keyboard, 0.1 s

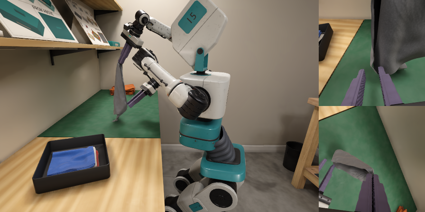R -217 66 1038, -49 85 20, -67 -51 54, 2. L -169 318 1008, -73 62 -28, -36 0 93, 29. Base. Camera 443, 1 31 95, 100 -2 0

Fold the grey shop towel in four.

R> x2 L> a3 f2 s1
